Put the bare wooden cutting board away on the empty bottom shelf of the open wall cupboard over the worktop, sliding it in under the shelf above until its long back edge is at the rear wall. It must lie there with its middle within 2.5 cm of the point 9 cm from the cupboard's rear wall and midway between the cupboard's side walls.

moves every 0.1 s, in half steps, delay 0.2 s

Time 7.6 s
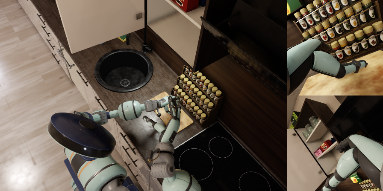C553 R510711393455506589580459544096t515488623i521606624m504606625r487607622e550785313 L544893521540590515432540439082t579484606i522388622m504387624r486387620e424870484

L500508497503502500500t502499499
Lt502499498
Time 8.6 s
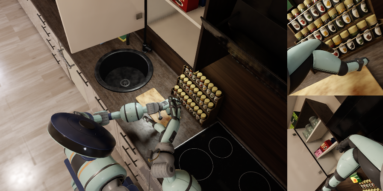C553 R510711393454506589580459544096t515488623i521606624m504606625r487607622e550785313 L546897520539590518429542444080t585483602i522388622m504387624r486387620e426870483

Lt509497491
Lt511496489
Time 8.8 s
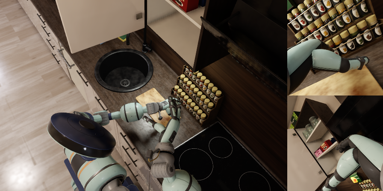C553 R510711393454506589580459544096t515488623i521606624m504606625r487607622e550785313 L546897520539590518429542444079t586482601i522388622m504387624r486387620e426870483

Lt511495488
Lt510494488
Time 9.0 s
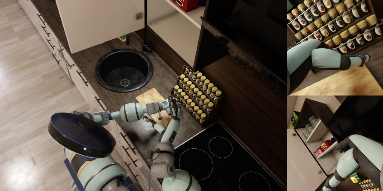C553 R510711393454506589580459544096t515488623i521606624m504606625r487607622e550785313 L546897520539590518429542444077t592480595i522388622m504387624r486387620e426870483

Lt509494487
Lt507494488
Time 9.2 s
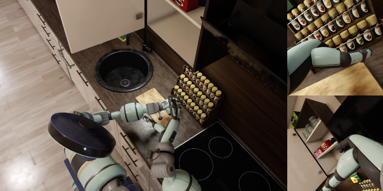C553 R510711393454506589580459544096t515488623i521606624m504606625r487607622e550785313 L546897521539590518429542444073t601476586i522388622m504387624r486387620e426870483

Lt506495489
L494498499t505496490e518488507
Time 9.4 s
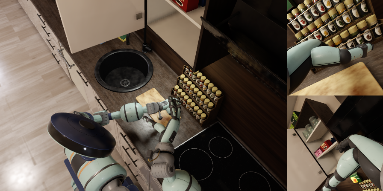C553 R510711393454506589580459544096t515488623i521606624m504606625r487607622e550785313 L546897521539590518429542444069t606472577i522388622m504387624r486387620e426870483

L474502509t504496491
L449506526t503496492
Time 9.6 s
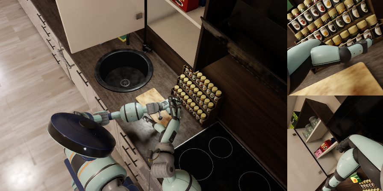C553 R510711393454506589580459544096t515488623i521606624m504606625r487607622e550785313 L546897520539590518429542444066t610469571i522388622m504387624r486387620e426870484

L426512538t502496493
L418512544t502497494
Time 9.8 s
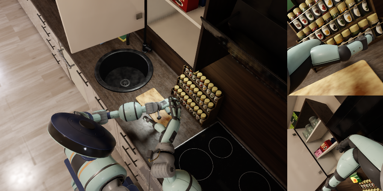C553 R510711393454506589580459544096t515488623i521606624m504606625r487607622e550785313 L543897522539590519429542444064t611467567i522388622m504387624r487387620e424869484

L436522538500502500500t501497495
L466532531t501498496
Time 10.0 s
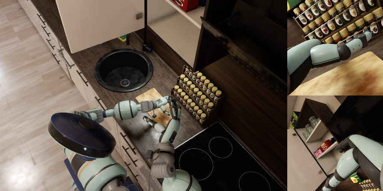C553 R510711393454506589580459544096t515488623i521606624m504606625r487607622e550785313 L532899528539590519429542444062t613464561i522388622m504387624r487387620e412869488

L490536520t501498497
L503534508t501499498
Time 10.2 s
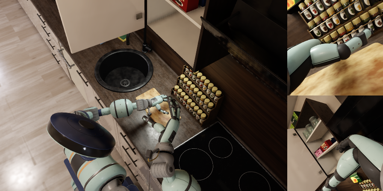C553 R509711393454506589580459544096t515488623i521606624m504606625r487607622e550785313 L529902531539590518428542444060t613463559i522388622m504387624r486387620e410868489

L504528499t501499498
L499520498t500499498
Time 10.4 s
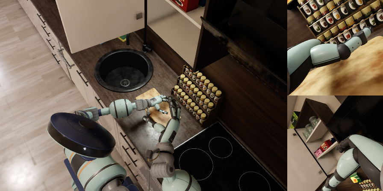C553 R510711393455506589580459544096t515488623i521606624m504606625r487607622e550785313 L529906533539590518428542444060t614462557i522388622m504387624r486387620e409868489

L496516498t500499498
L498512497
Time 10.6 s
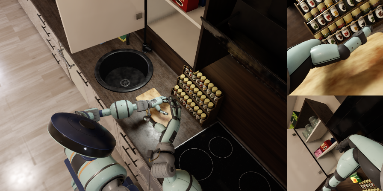C553 R510711393454506589580459544096t515488623i521606624m504606625r487607622e550785313 L529909533539590518428542444059t615462556i522388622m504387624r486387620e411869488

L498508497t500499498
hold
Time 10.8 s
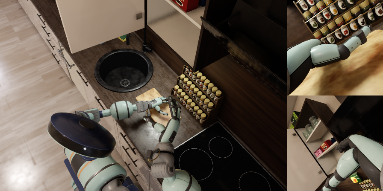C553 R510711393454506589580459544096t515488623i521606624m504606625r487607622e550785313 L529911533539590518428542444058t615461555i522388622m504387624r486387620e411870487

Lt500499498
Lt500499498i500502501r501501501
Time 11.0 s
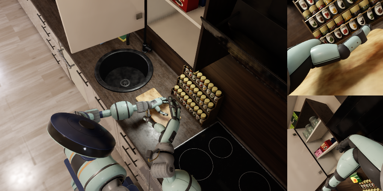C553 R510711393454506589580459544096t515488623i521606624m504606625r487607622e550785313 L529912533539590518428542444058t615461554i522388621m504387624r486387619e412870486

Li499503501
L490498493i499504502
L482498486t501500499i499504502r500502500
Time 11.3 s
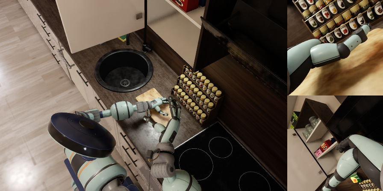C553 R510711393454506589580459544096t515488623i521606624m504606625r487607622e550785313 L529912533539590518428542444057t614459552i522387621m504387624r487387620e412870486

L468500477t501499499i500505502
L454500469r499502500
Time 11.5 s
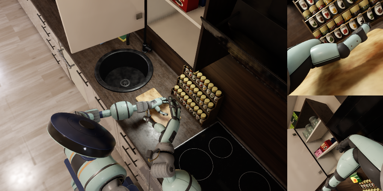C553 R510711393454506589580459544096t515488623i521606624m504606625r487607622e550785313 L529911533539590518428542444057t615459552i521388621m504387624r487386620e411870486

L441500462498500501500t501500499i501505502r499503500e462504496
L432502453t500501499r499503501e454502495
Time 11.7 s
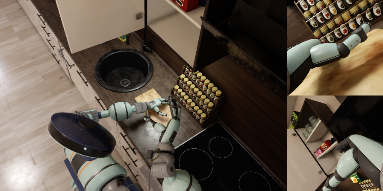C553 R510711393454506589580459544096t515488623i521606624m504606625r487607622e550785313 L525911530539590519428542444056t615459551i521389622m504387624r487387619e405871485

L430502453i501499500e450502490
L430504453498500504500t500500499i500495498r500501502e452500486
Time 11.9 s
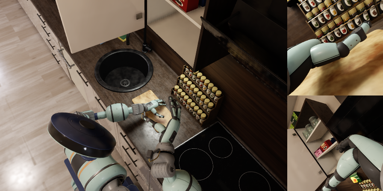C553 R510711393454506589580459544096t515488623i521606624m504606625r487607622e550785313 L519911526539590518428542444055t616459550i522390623m504387624r486388619e397872484

L430504453t499499499r501501502
L430502453497500502500t499499500i499495497
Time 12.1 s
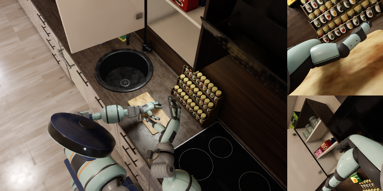C553 R510711393454506589580459544096t515488623i521606624m504606625r487607622e550785313 L511911521539590518428542444056t616460550i522390622m504387624r486388619e390872482

L431500452497500502500t499500501i498498499r502506502
L430500453t500500501i498500500m500504501r502507502
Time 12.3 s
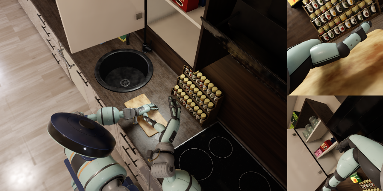C553 R510711393454506589580459544096t515488623i521606624m504606625r487607622e550785313 L506911518538591518428541444058t616459549i522386621m504386624r486385619e386871481

L428500451498500501500i499501500m500505502
L430500453497500502500t500500501i501503502m500506502r500506502
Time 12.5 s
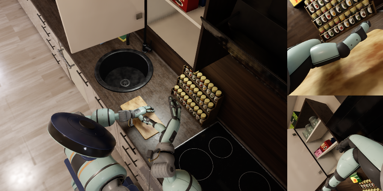C553 R510711393454506589580459544096t515488623i521606624m504606625r487607622e550785313 L499911513537591517427540444058t615459550i521386620m504385624r487385620e379871478

L430500453m500505502r498506501
L430502453t501500500m500504501r497505501e457484482
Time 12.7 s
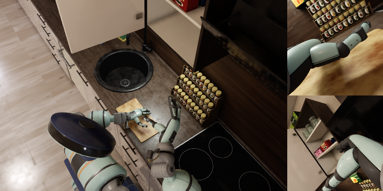C553 R510711393454506589580459544096t515488623i521606624m504606625r487607622e550785313 L492911508537591517427540444057t615459550i520386621m504387624r488386620e371870475

L438502457498500501500t501500500m500502500r497504501e464486485
L448500464t500501500i500503502m500499499r498502501
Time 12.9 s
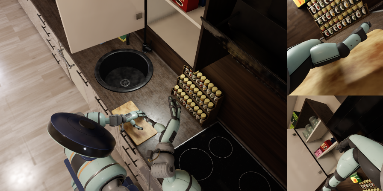C553 R510711393454506589580459544096t515488623i521606624m504606625r487607622e550785313 L483911502536592516427539444056t615459551i521388621m504389625r487388620e361866470

L460500473498500501500t501502499i500505502m500497498r499501501
L473500480t500501499m500495497r501499500
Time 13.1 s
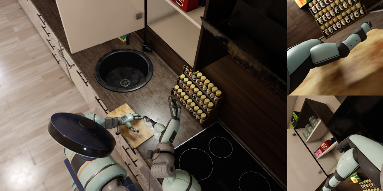C553 R510711393454506589580459544096t515488623i521606624m504606625r487607622e550785313 L477911498536592515426538444056t616459551i522387621m504389625r485389620e356864467

L488500491t500499500i501506503m500497499r503498500
L499502498t499499500i501504502m500499501
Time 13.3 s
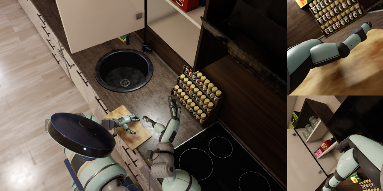C553 R510711393454506589580459544096t515488623i521606624m504606625r487607622e550785313 L473911495536592515426538444057t616460550i522389622m504387624r485389620e353863465

L500502500t499498499i501501500m500501501
Lt500499500i500499500m500502501r500500499
